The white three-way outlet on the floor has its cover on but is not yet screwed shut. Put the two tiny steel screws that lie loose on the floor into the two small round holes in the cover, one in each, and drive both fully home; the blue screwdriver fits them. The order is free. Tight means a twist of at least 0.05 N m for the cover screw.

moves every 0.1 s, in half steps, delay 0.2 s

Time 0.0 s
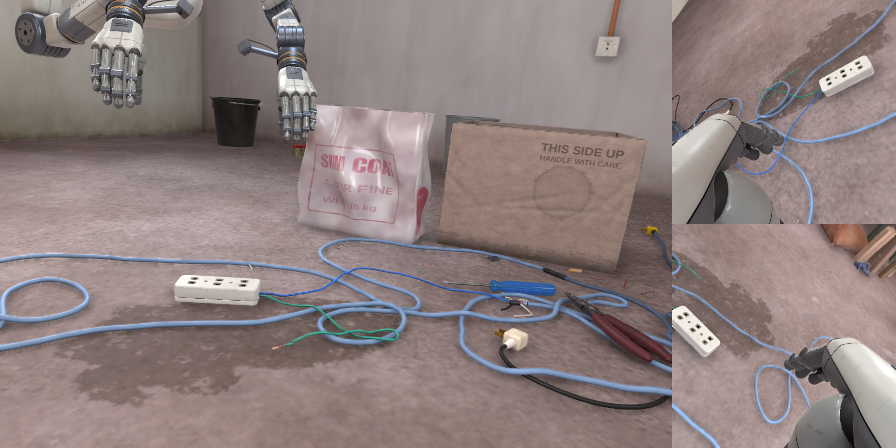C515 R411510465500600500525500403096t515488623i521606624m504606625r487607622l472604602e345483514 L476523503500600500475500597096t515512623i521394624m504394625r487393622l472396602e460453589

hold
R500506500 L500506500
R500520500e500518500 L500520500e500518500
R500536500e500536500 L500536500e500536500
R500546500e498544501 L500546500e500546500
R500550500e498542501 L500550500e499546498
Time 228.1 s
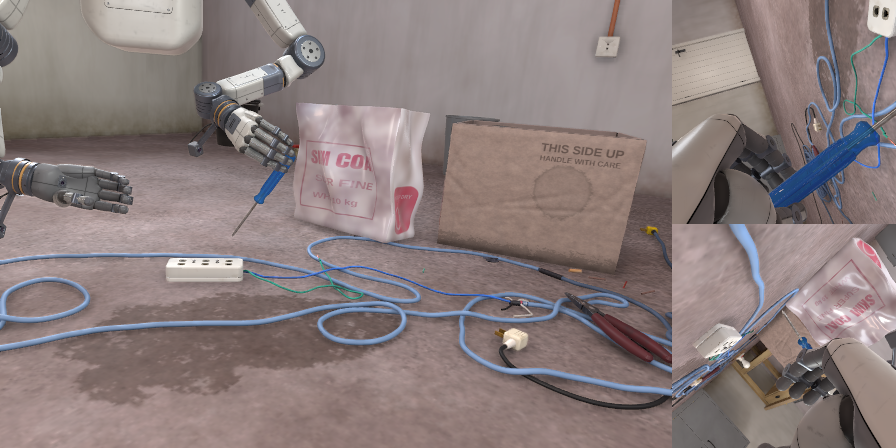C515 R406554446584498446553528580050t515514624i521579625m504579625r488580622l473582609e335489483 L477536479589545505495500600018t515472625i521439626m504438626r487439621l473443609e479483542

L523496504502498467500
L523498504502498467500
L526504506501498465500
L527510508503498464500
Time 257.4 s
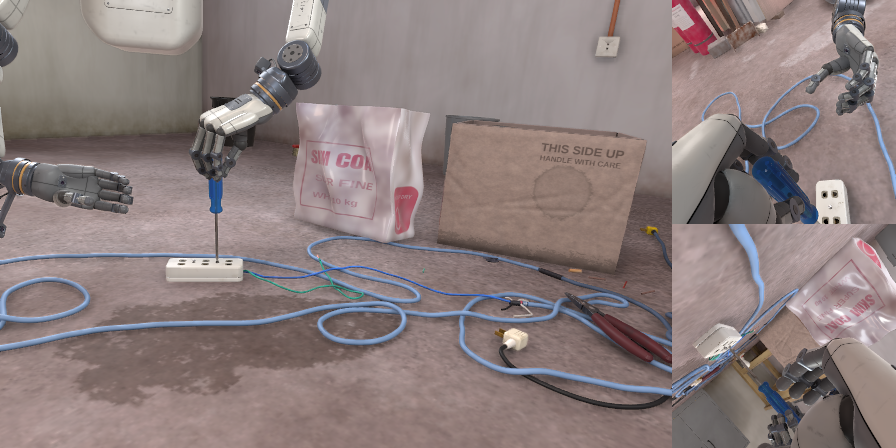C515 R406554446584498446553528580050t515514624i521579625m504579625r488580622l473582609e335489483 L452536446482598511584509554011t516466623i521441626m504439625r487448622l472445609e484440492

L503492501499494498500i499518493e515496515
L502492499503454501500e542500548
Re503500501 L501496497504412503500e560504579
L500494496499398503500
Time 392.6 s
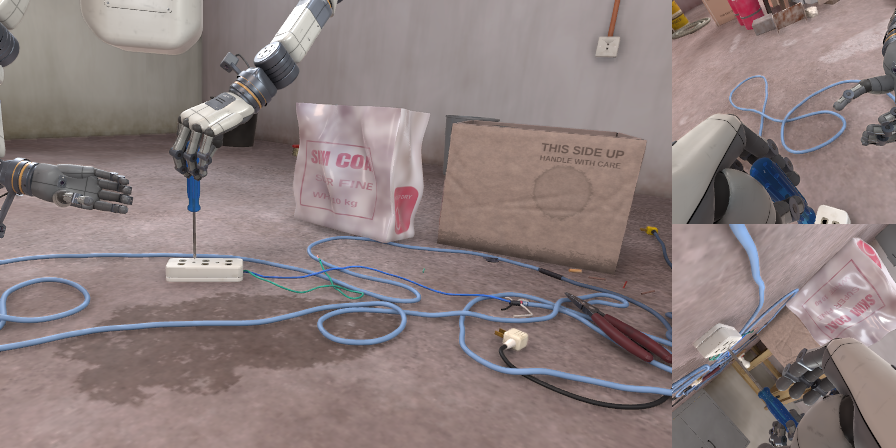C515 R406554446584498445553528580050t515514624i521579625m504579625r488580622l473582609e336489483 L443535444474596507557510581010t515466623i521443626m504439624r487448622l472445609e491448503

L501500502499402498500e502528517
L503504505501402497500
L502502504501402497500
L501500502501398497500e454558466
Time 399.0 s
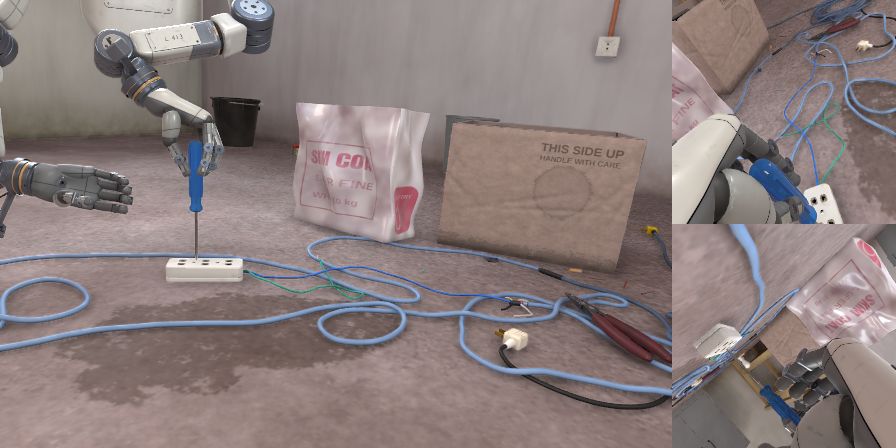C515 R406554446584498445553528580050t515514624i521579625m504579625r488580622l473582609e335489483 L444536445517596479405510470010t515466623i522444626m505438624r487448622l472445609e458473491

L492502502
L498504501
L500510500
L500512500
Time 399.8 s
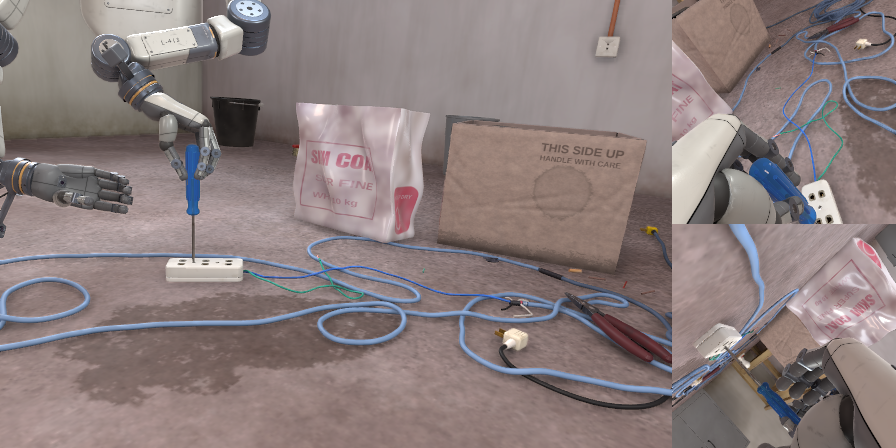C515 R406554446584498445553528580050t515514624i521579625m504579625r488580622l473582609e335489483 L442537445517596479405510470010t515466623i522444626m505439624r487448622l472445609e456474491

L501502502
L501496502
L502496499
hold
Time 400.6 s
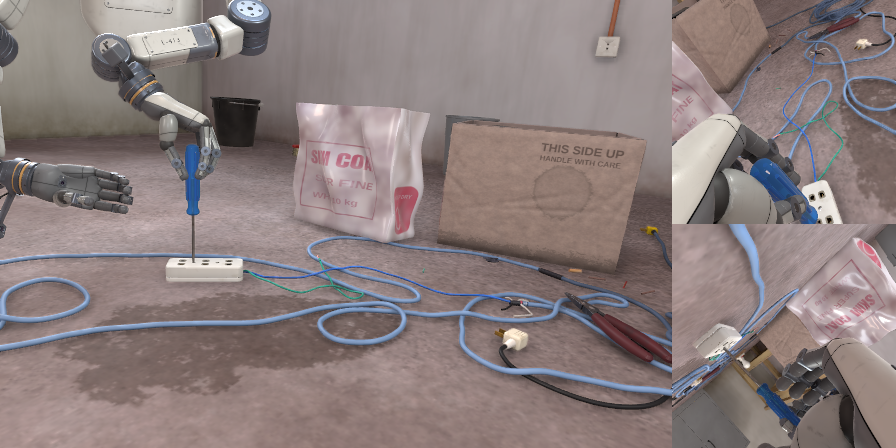C515 R406554446584498446553528580050t515514624i521579625m504579625r488580622l473582609e335489483 L443537445517596479405511471010t517466623i522443626m505439624r487448622l472445609e456474491

L505506504501590502500t501471487
L506506506501592502500
L505506504501594502500e584454532
L503506505501590502500
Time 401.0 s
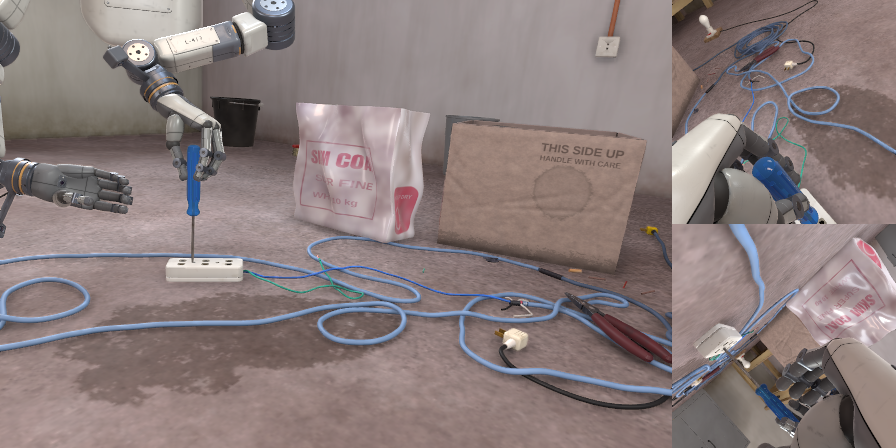C515 R406554446584498445553528580050t515514624i521579625m504579625r488580622l473582609e336488483 L443537444504596472403511522010t520466623i522443626m505440623r487448622l472445609e468470494

L501506506503556501500t498471487i498516494
L498506505503522501500
hold
Lt496471487
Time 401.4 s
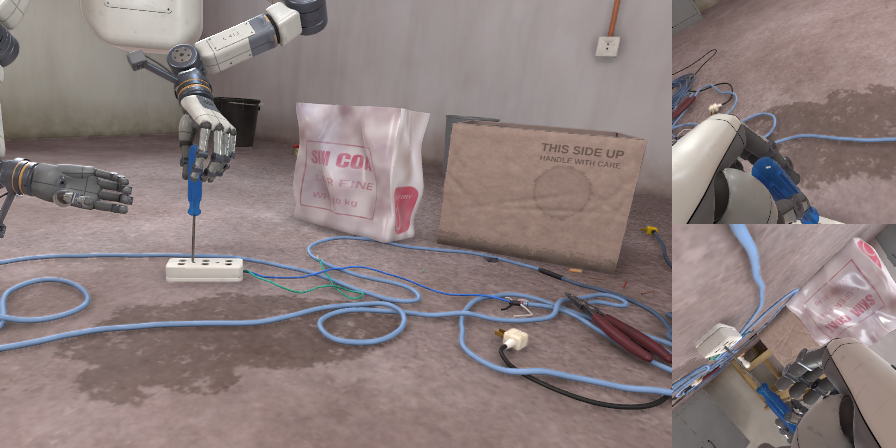C515 R406554446584498445553528580050t515514624i521579625m504579625r488580622l473582609e336489483 L443537444491596474426511566010t520466623i521442626m505440623r487448622l472445609e482462500

L499504503
L499496503
L499486503500494500500
L499484498500462500500e474510478
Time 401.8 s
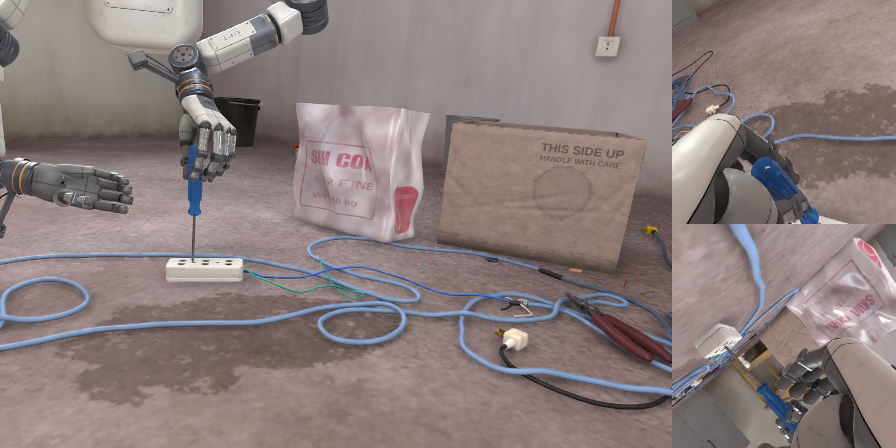C515 R406554446584498446553528580050t515514624i521579625m504579625r488580622l473582609e336489483 L443537445490596474427510567010t519466623i521443626m505440624r487448622l472445609e483462501

L495490496503428501500e440530462
L495496498503410501500e422544463
L496500500502408499500i499514494
L497504499501408497500
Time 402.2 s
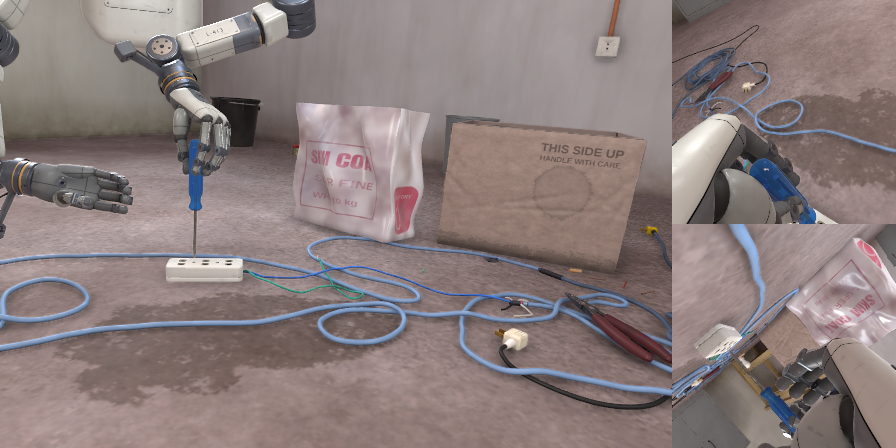C515 R406554446584498445553528580050t515514624i521579625m504579625r488580622l473582609e336489483 L443535444499596474408509537010t515466623i521443626m505439624r487448622l472445609e477464497

L498506501500414500500e423526476
L497504504500448500500
hold
L500500500500498500500
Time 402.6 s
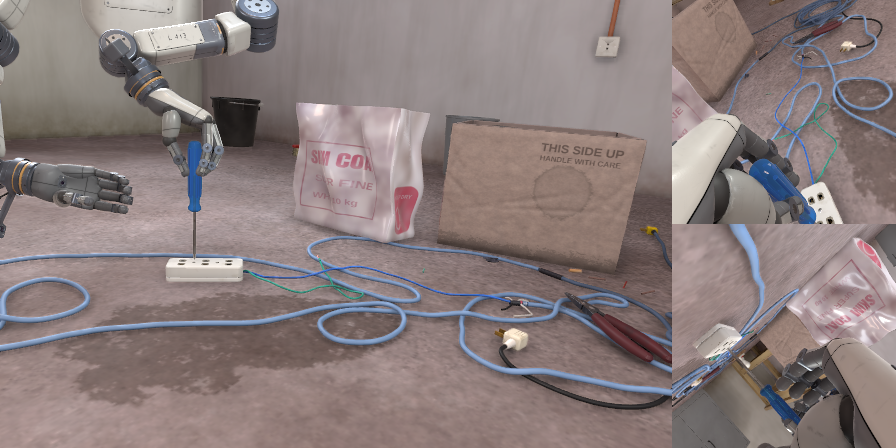C515 R406554446584498446553528580050t515514624i521579625m504579625r488580622l473582609e336489483 L443536445515597479404509474010t515466623i520443626m505439624r487448622l472445609e460472491

hold
hold
L500502496
L500502491
L499502494
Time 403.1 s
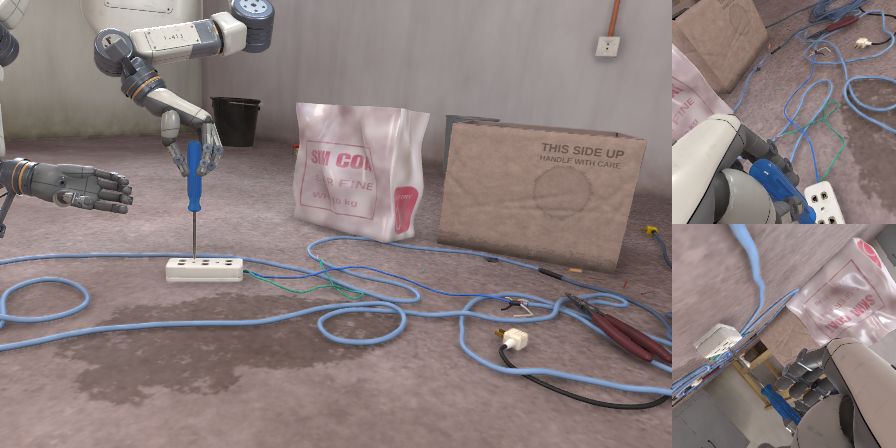C515 R406554446584498445553528580050t515514624i521579625m504579625r488580622l473582609e336489483 L443536445516597480405510471010t515466623i520443626m505439624r487448622l472445609e458473490

L501502497
L500508500
L500514500
hold
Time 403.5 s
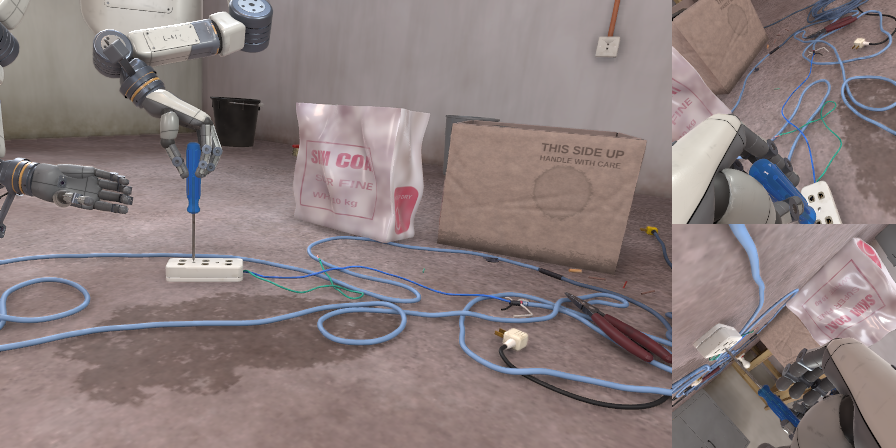C515 R406554446584498446553528580050t515514624i521579625m504579625r488580622l473582609e336489483 L443536444516597479405510471010t515466623i520443626m505439624r487448622l472445609e457473490

hold
L499506503500532500500
L501506502500562500500
L502506504501574502500e568478520
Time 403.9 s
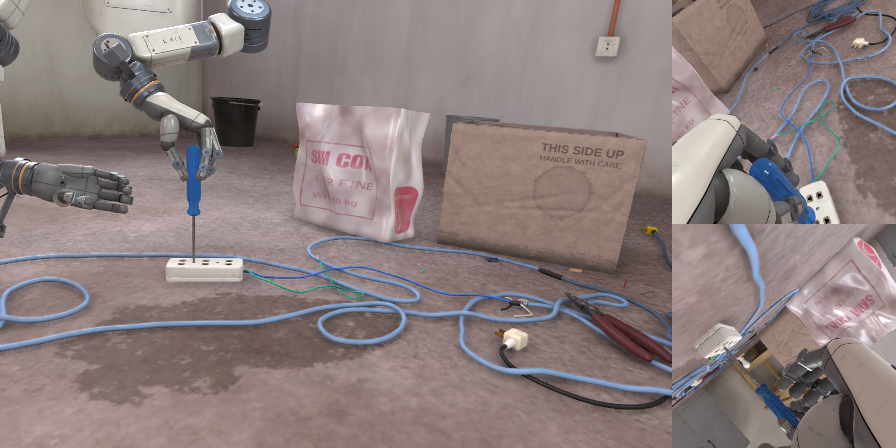C515 R406554446584498446553528580050t515514624i521579625m504579625r488580622l473582609e336489483 L443537444516596479405510471010t515466623i520443626m505439624r487448622l472445609e456473490

L502506504503576501500
L502506504503576501500
L500506504501574502500e564466524
L500508504500576500500
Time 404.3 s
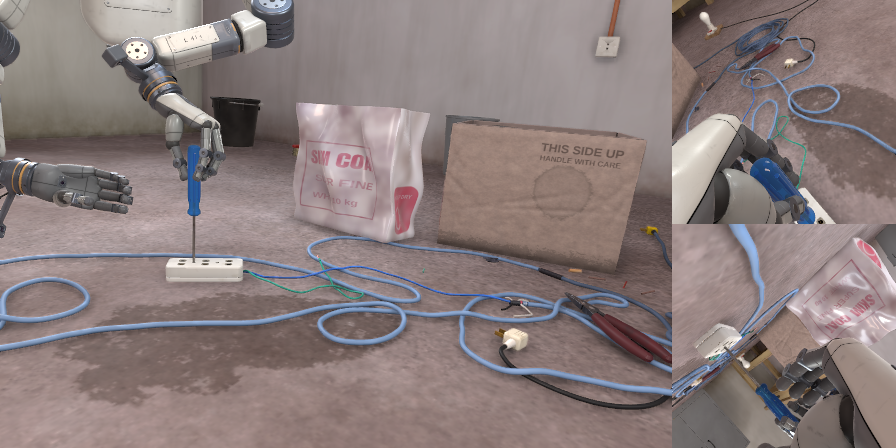C515 R406554446584497446553528580050t515514624i521579625m504579625r488580622l473582609e336488483 L443537443504596474403510521010t516466623i520443626m505439624r487448622l472445609e469469494

L500506504502572499500
L501494506503546501500
L501482506e522474506
L505466504
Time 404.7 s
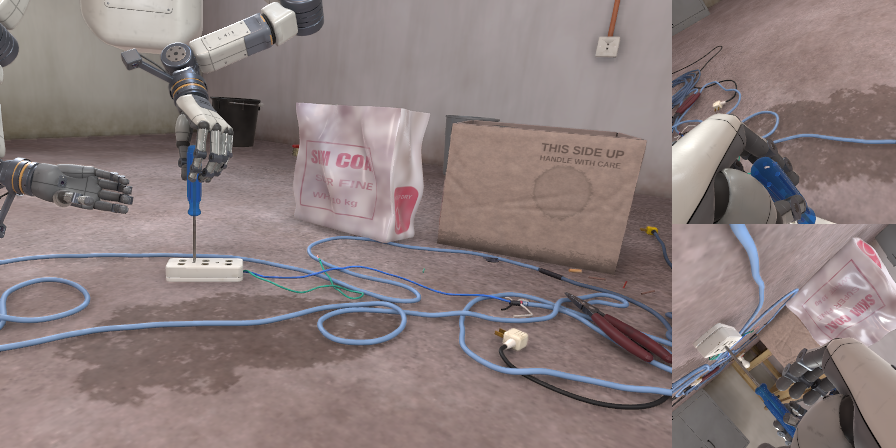C515 R406554446584497446553528580050t515514624i521579625m504579625r488580622l473582609e336489483 L443537443491596475427510567010t517466623i520443626m505439624r487448622l472445609e482462499

L513460507
L510472506
hold
hold
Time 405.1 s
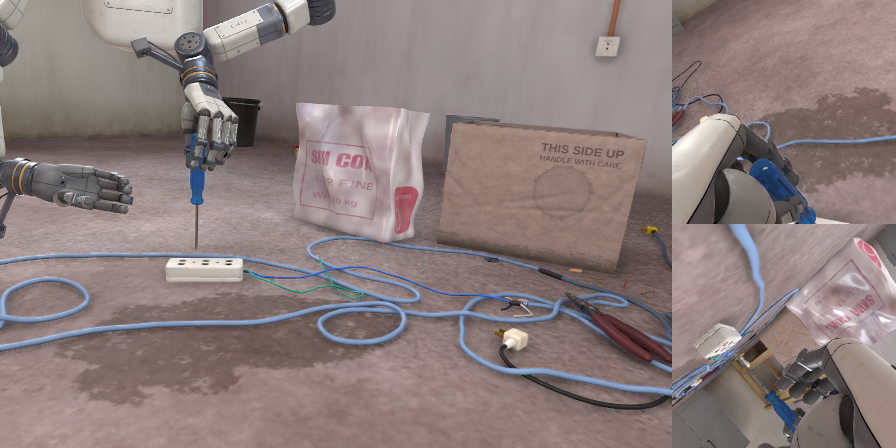C515 R406554446584498446553528580050t515514624i521579625m504579625r488580622l473582609e335489483 L444531445489597477432510573010t515466623i520443626m505439624r487448622l472445609e487456502

hold
L524502514498514505500
L547504531497528511500
L559506541497534511500
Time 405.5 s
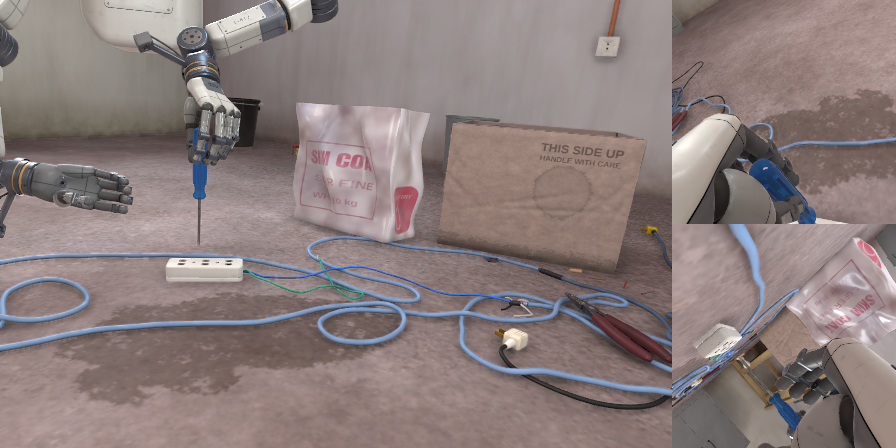C515 R406554446584498446553528580050t515514624i521579625m504579625r488580622l473582609e335489483 L444530445488596477433509574010t515466623i520443626m505439624r487448622l472445609e487456502

L559506541497534511500e547460586
L559504541496534514500e535460581
L558504539496534514500i500513495
L558506539496534514500
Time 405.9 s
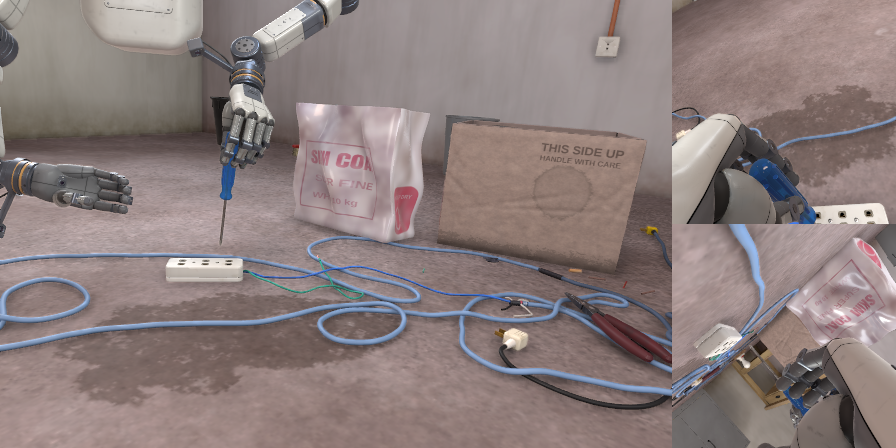C515 R405554446584498445553528580050t515514624i521579625m504579625r488580622l473582609e335489483 L457531454474594479453507588010t515466623i520443626m505439624r487448622l472445609e498448519

L553506539498534513500
L540504531499526510500
L521502518498514505500
L511502512499510503500
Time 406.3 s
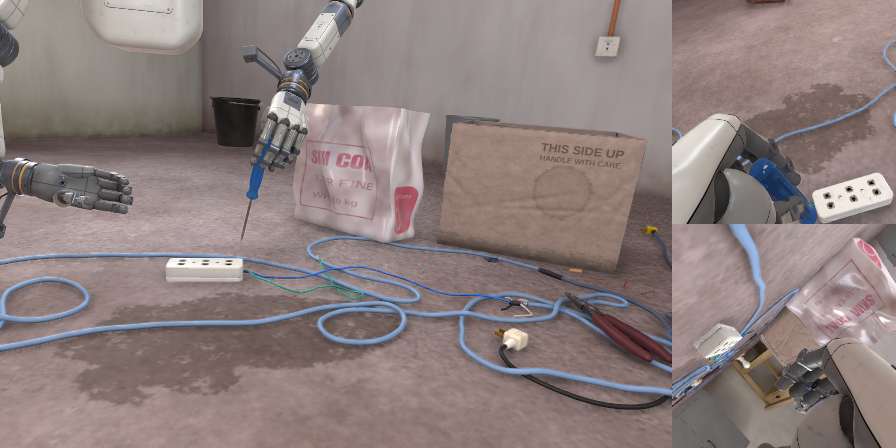C515 R406554446584498445553528580050t515514624i521579625m504579625r488580622l473582609e336489483 L469532462461591485475505597010t515466623i522444626m505439624r487448622l472445609e502443535

L508502507499510503500t501474489i498511496
L514502508500508504500t502471487i498513495m500517491
L517502511501508502500
L516500509499508503500
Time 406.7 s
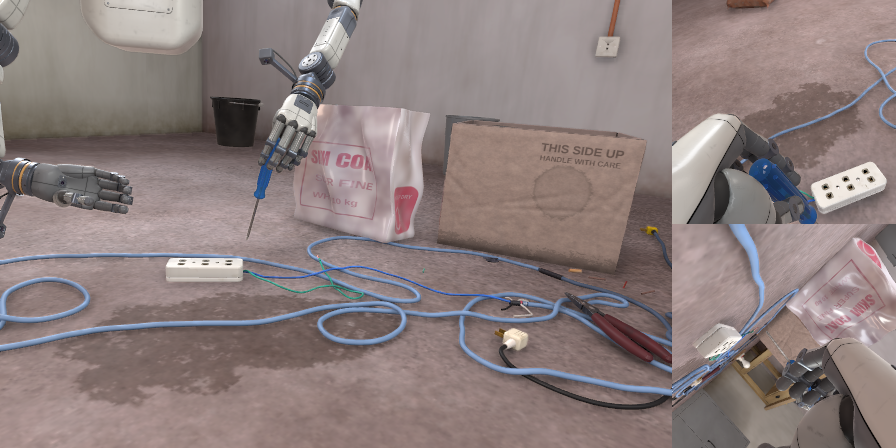C515 R406554446584498446553528580050t515514624i521579625m504579625r488580622l473582609e336489483 L471533465458590488483505598010t515466623i521443626m505439624r487448622l472445609e502445541

L518500508497510504500
L535504522499520507500
L551504531497530511500e489528517
L559504536495534512500
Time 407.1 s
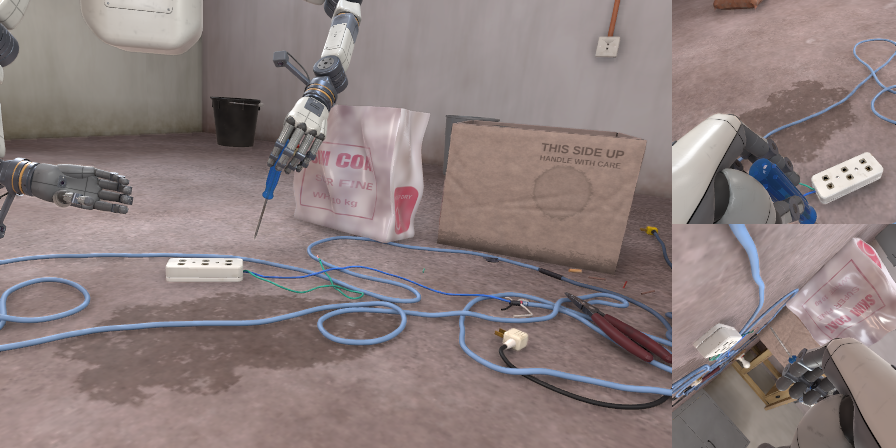C515 R406554446584498446553528580050t515514624i521579625m504579625r488580622l473582609e336489483 L475533468455589492491505599010t515466623i521443626m505439624r487448622l472445609e501449546

L557508537495534512500
L550520532497530511500
L540536528499524510500
L523540517498516505500
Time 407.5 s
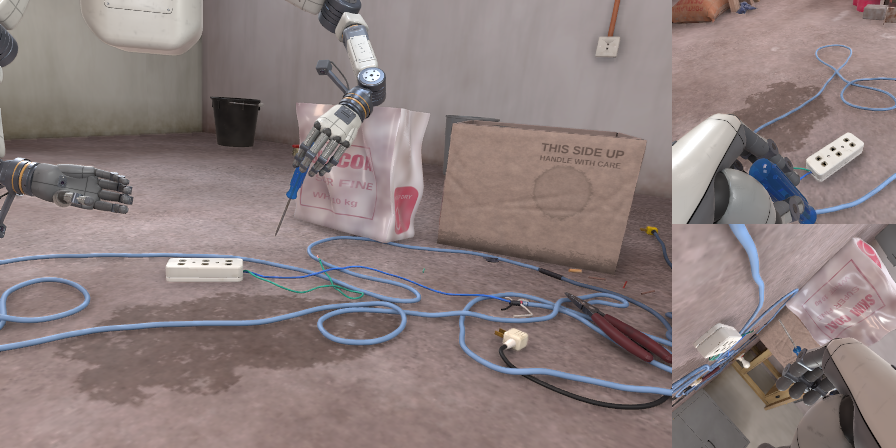C515 R406554446584498446553528580050t515514624i521579625m504579625r488580622l473582609e335489483 L488535476446584501515508599010t515466623i521443626m505439624r487448622l472445609e498455547

L508536507
L503532501
L502528499t501478492i499509497m500515493
L500516500t500480492i499508497m500514493
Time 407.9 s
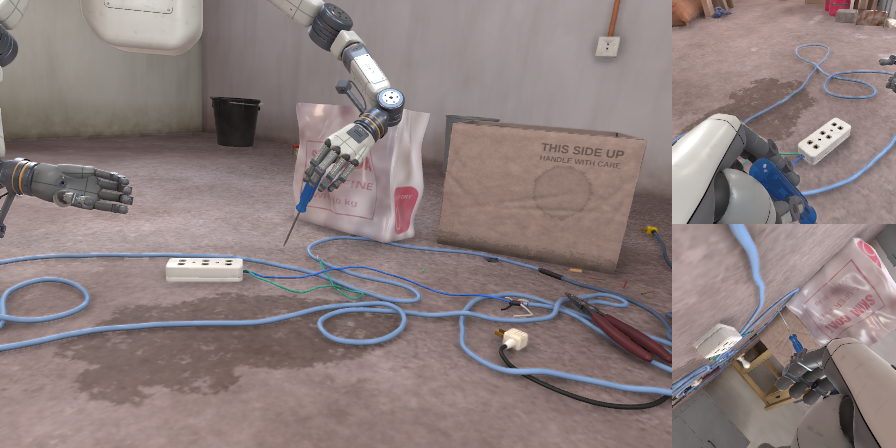C515 R406554446584498446553528580050t515514624i521579625m504579625r488580622l473582609e335489483 L491543479444582505524510597010t515466623i521443626m505439624r487448622l472445609e494466539

hold
hold
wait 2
L501500502
hold
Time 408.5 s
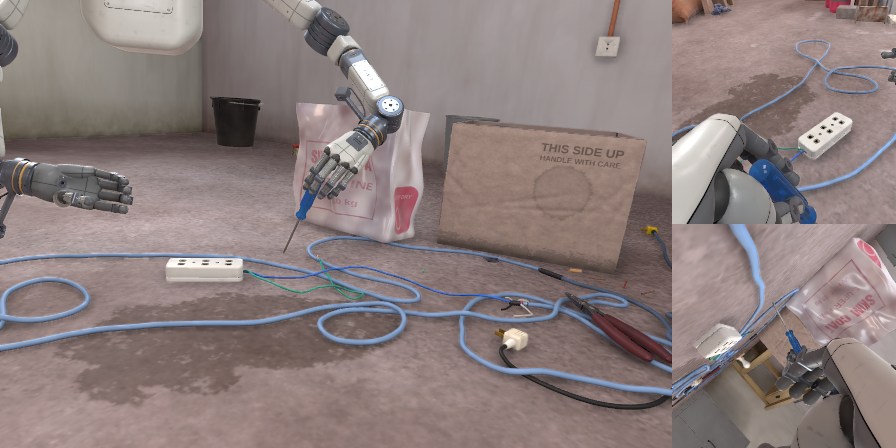C515 R406554446584498446553528580050t515514624i521579625m504579625r488580622l473582609e335489483 L491546479444583506524510597010t515466623i521443626m504439624r487448622l472445609e492469536

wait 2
Lt501479492r501493500l500494500
Ll499488502
Lr501493500l499488502
Lr500494499l500488501
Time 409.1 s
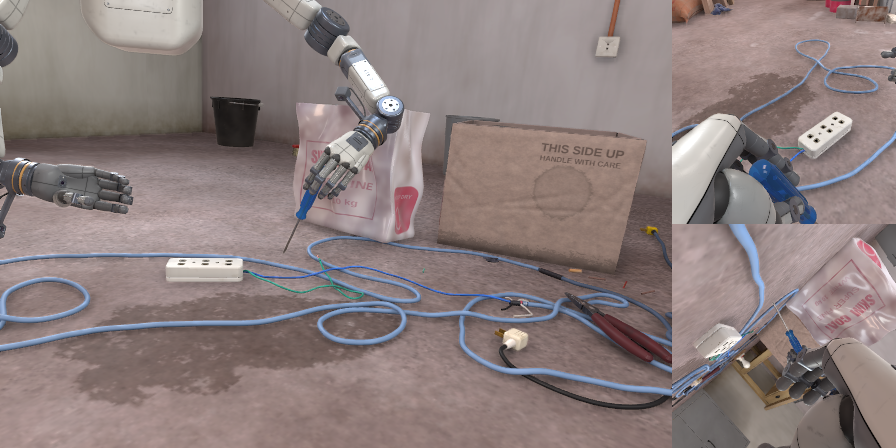C515 R406554446584498446553528580050t515514624i521579625m504579625r488580622l473582609e335489483 L492546480444583506524509597010t515466623i521443626m504439624r488447622l472444609e492468536

Lr500493499l501490499
Lr500492500l502491499
Lr500490501l501491499
hold
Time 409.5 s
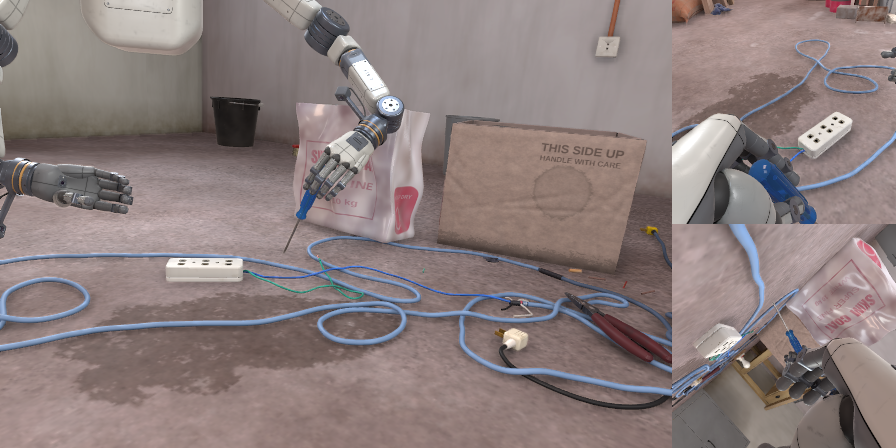C515 R406554446584498446553528580050t515514624i521579625m504579625r488580622l473582609e335489483 L492546480444583506524509597011t515467623i521443626m504439624r488437621l472428611e492468536

hold
L508504498500498496500
L516506496499496489500
L522508495499494485500
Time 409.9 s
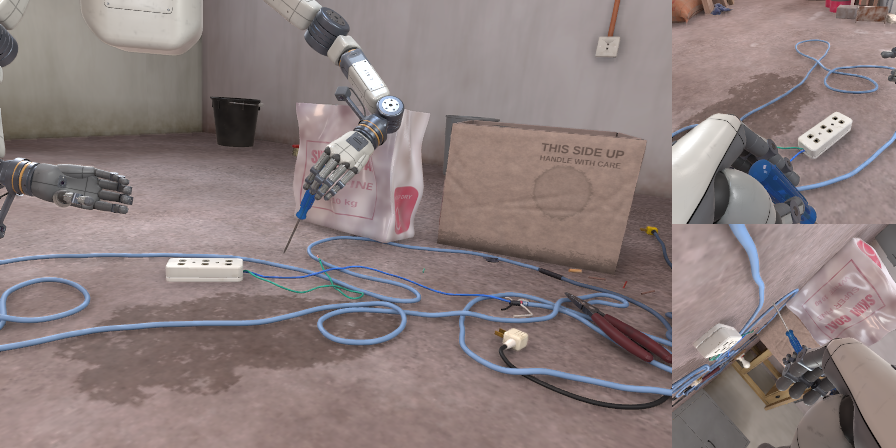C515 R406554446584498446553528580050t515514624i521579625m504579625r488580622l473582609e335489483 L492546480444583506524509597011t515467623i521443626m504439624r488428622l473420610e492468536

L520510496499494485500
L519512494501494486500
L519514494501494486500
L519514494500494484500
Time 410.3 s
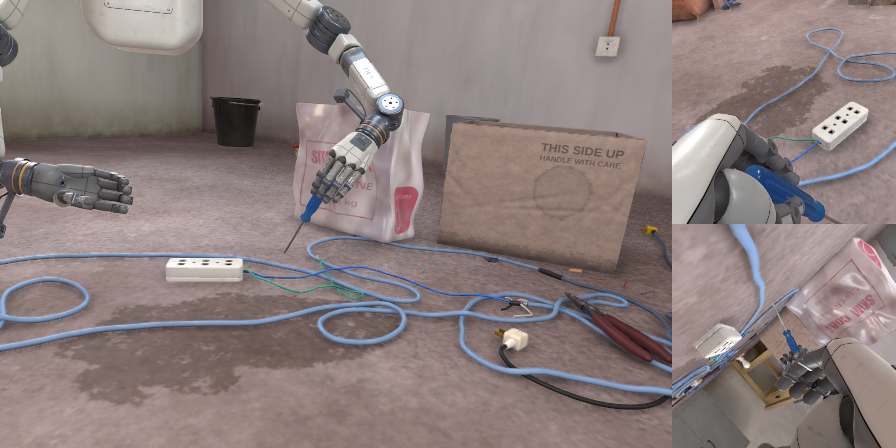C515 R406554446584498446553528580050t515514624i521579625m504579625r488580622l473582609e335489483 L496548478451587503521508597010t515467623i521444626m504439624r488428622l473420610e493468537

L518514495500496484500
L516516496500496484500
L517516493500496484500
L515518494503498485500
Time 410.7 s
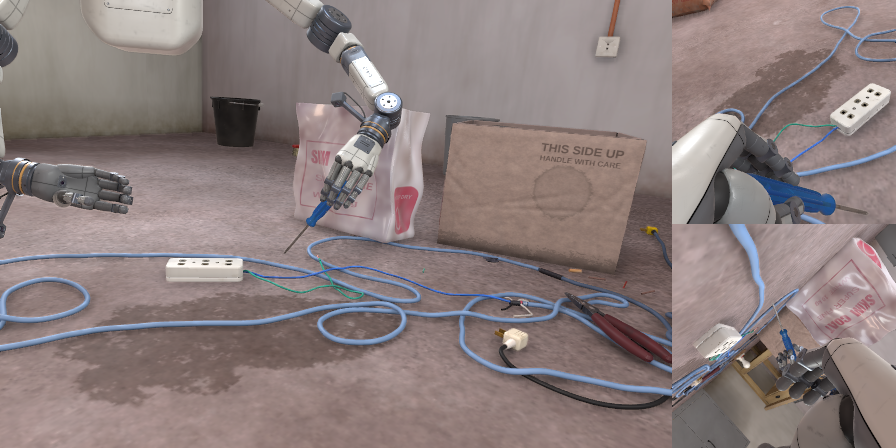C515 R406554446584498446553528580050t515514624i521579625m504579625r488580622l473582609e335489483 L500551477461592502518505598010t515467623i521444625m504439624r488428622l473420610e493467538

L515518494503498485500
L513520495503498485500r499492500l500498499
L513520495502498483500
L513520495502500483500
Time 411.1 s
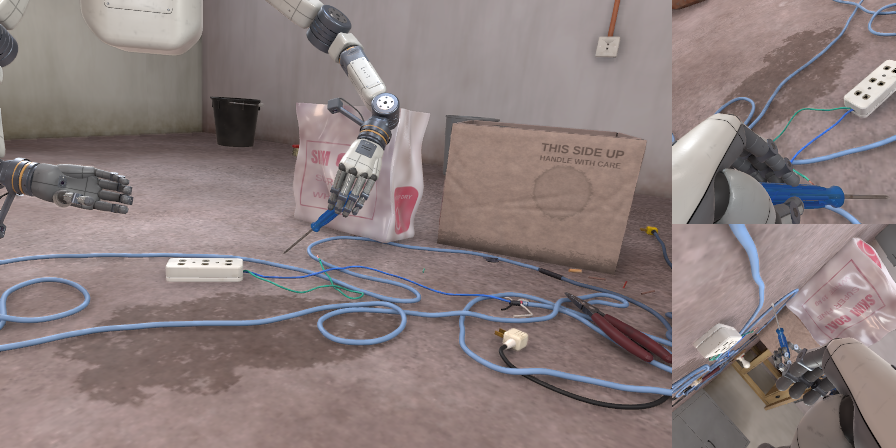C515 R406554446584498446553528580050t515514624i521579625m504579625r488580622l473582609e335489483 L504554476471596503516501599010t515467623i521444625m504438625r488428622l473420610e493467537

L513518495503500485500
L509512495503500489500
hold
hold
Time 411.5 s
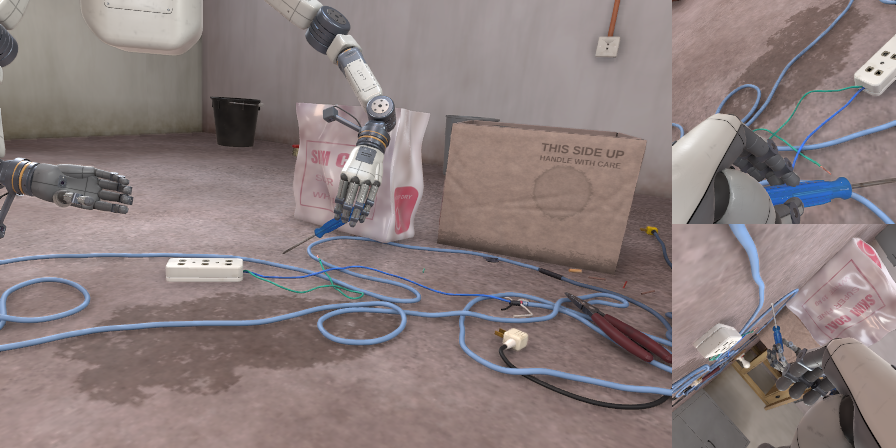C515 R406554446584498446553528580050t515514624i521579625m504579625r488580622l473582609e335489483 L507558475482598505515497599011t515467623i521445625m504438625r487420622l473418609e492468536

hold
L506510499501500493500
L510518497502502487500
L511522494503502485500
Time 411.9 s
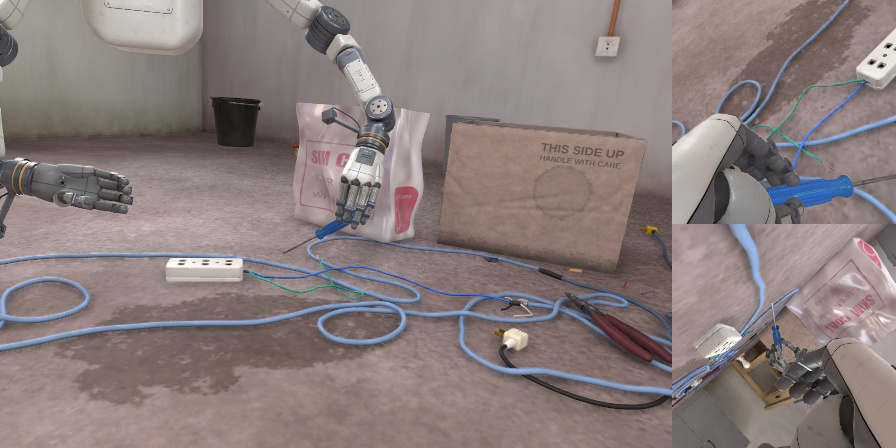C515 R406554446584498446553528580050t515514624i521579625m504579625r488580622l473582609e335489483 L508559475484598506515496599011t515467623i521445625m504438625r487420622l473418609e492468535

L511524496504502482500
L509524495504502482500
L509522495503504485500
L510522497504504486500
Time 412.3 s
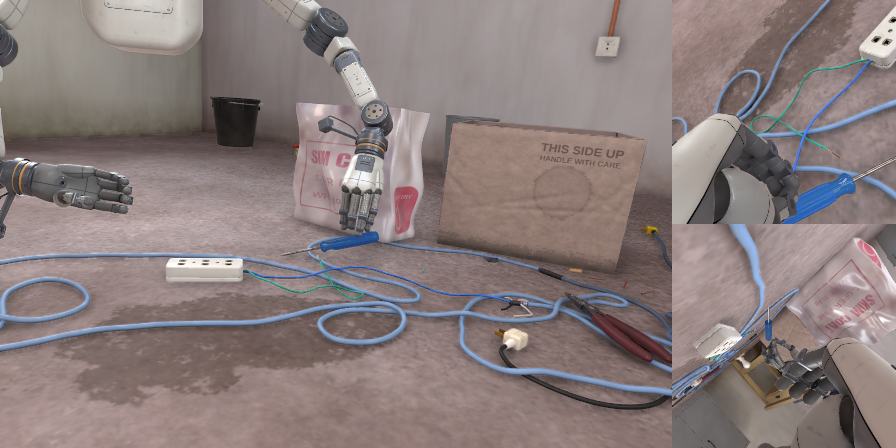C515 R406554446584498446553528580050t515514624i521579625m504579625r488580622l473582609e335489483 L511563474494599509516492598000t515455620i520447624m505449619r487420622l473418609e491469533

L508524498503506485500
L505526497503506485500
L505526497503506485500
L505524497501506486500
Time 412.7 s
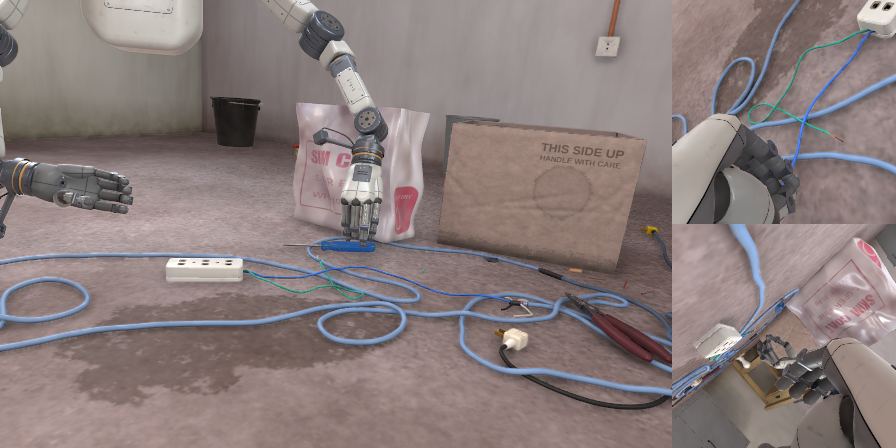C515 R406554446584498446553528580050t515514624i521579625m504579625r488580622l473582609e335489483 L513568473506599511518488598000t515455620i520446625m505449619r487420622l473418609e489472530

L505524497501508486500
L505526497501508486500
L504524498501506486500
L500520500500506488500
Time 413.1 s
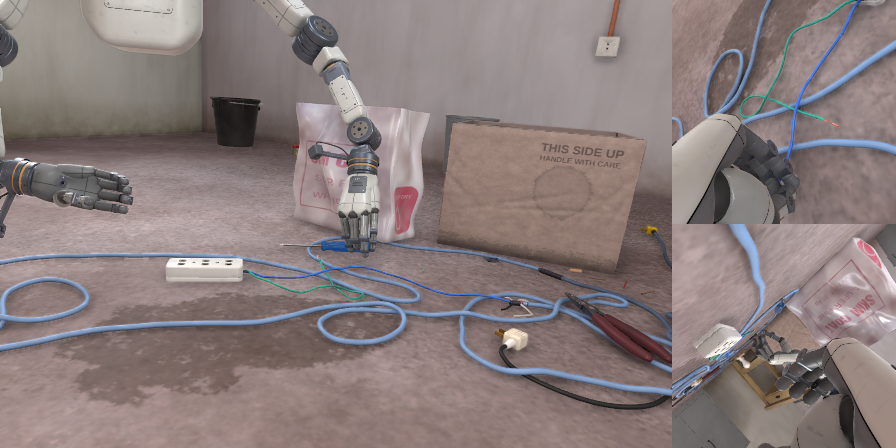C515 R406554446584498445553528580050t515514624i521579625m504579625r488580622l473582609e335489483 L514574473517598512521484596000t515455620i520446625m505449619r487420622l473418609e485475526

L500516500500504491500
L500514500501502493500
L502512499501502493500
L500510500
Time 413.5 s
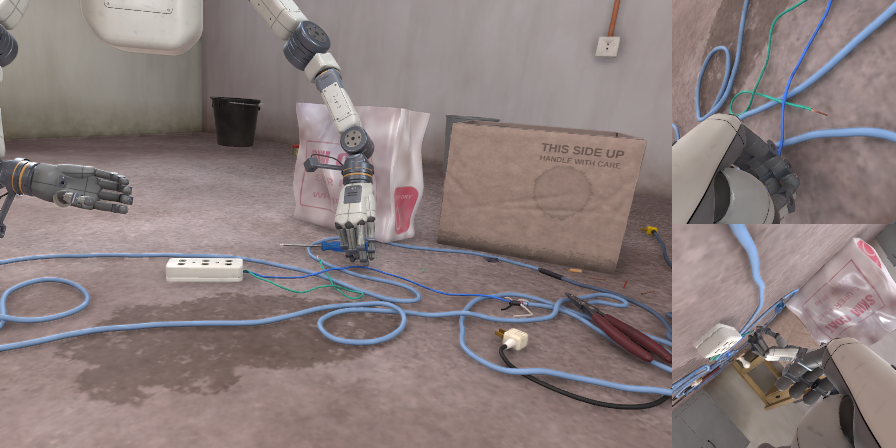C515 R406554446584498446553528580050t515514624i521579625m504579625r488580622l473582609e335489483 L515578473526596512524482595000t515455620i520446625m505449619r487420622l473418609e482478523

L500506500
L498504501
hold
hold
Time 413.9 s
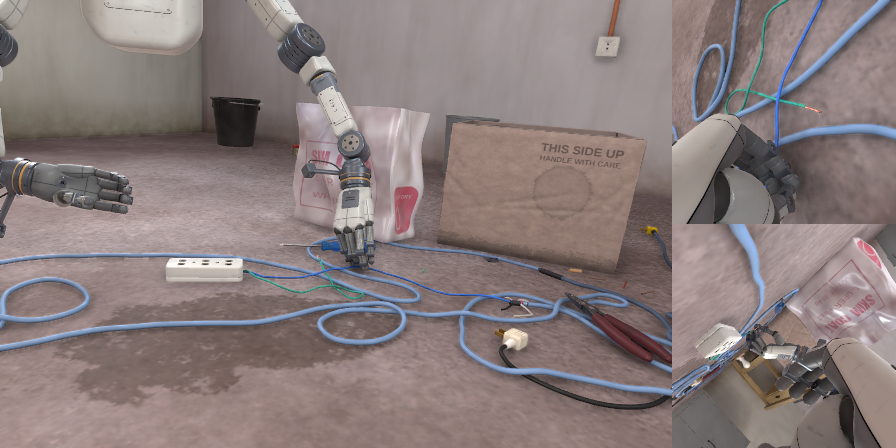C515 R406554446584498445553528580050t515514624i521579625m504579625r488580622l473582609e335489483 L515580472529595512524481595000t515455620i520447624m505449619r487420622l473418609e479480521

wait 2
Le498496488
hold
L499504503e501494490
Le505496493
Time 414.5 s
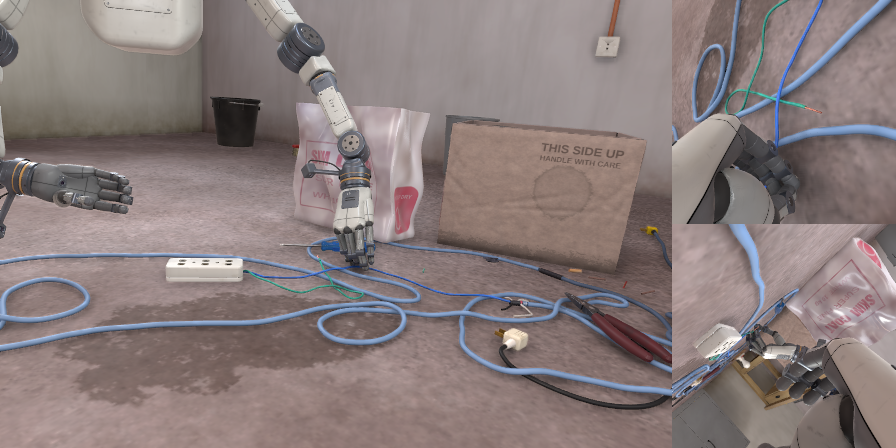C515 R406554446584498445553528580050t515514624i521579625m504579625r488580622l473582609e336489483 L515580472529595512524481595000t515455620i520447624m505449619r487420622l473418609e479479520

hold
Li500503499
L498504505e500496491
Le500494488
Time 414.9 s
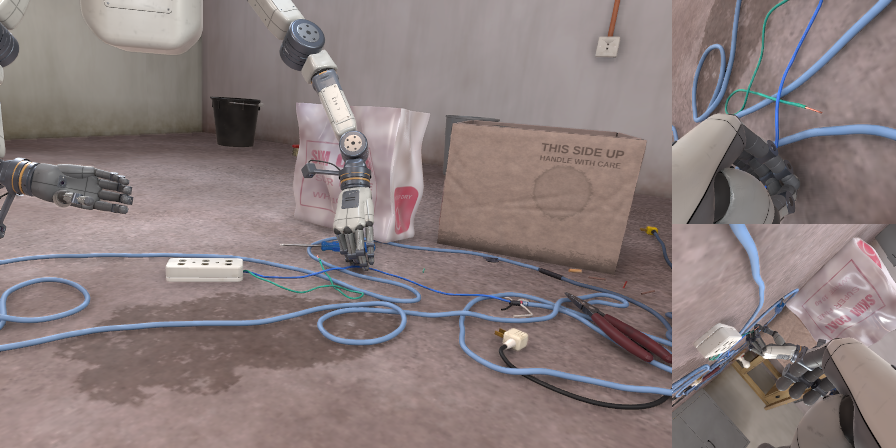C515 R406554446584497446553528580050t515514624i521579625m504579625r488580622l473582609e336489483 L515580472529595512524481595000t515455620i520448624m505449619r487420622l473418609e480478519

hold
hold
Le500498491
hold
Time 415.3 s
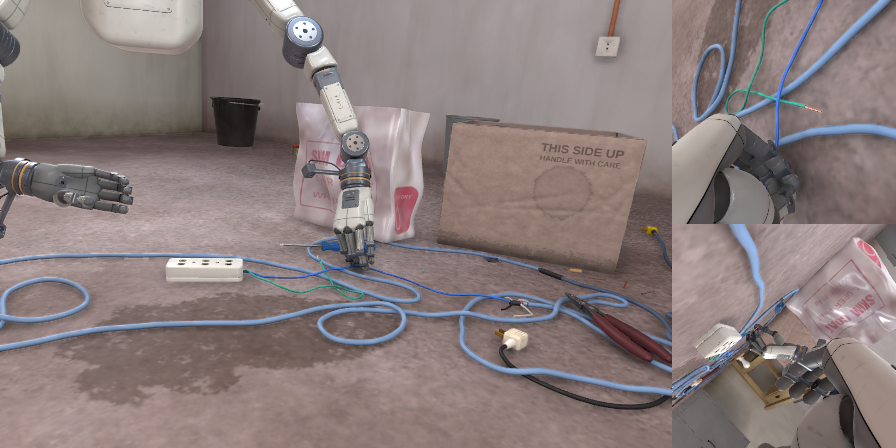C515 R406554446584497446553528580050t515514624i521579625m504579625r488580622l473582609e336488483 L515580472529595511524481595000t515455620i521447624m505449619r487420622l473418609e480477517

L498504505503500501500
L497502506t500518505i500485501m499486506r500513500l500514500e510490497
L491490509i500482501e539464508
L482476510i501482501m499486505e553448521
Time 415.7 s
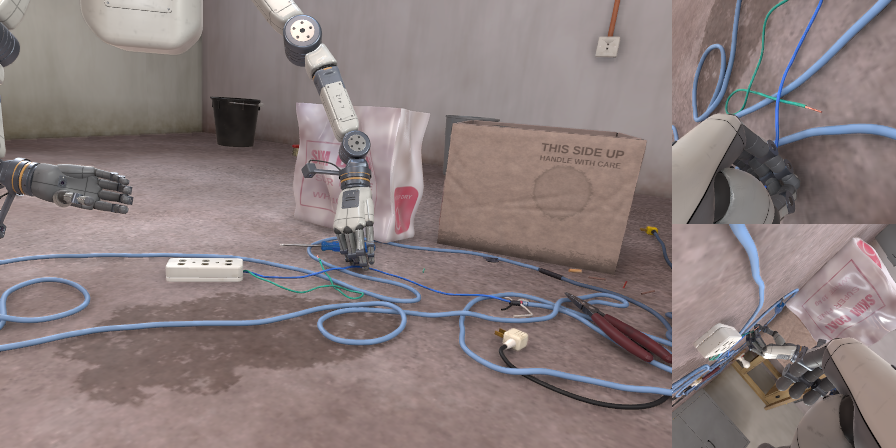C515 R406554446584498446553528580050t515514624i521579625m504579625r488580622l473582609e336489483 L515580472529595512524481595000t515455620i521447624m505449619r487420622l473418609e480476516

L482468508i501491500l500503500e548450526
L471472514500494500500i500501500
L453474523499486503500i500504500
L440482528500482504500i500504500
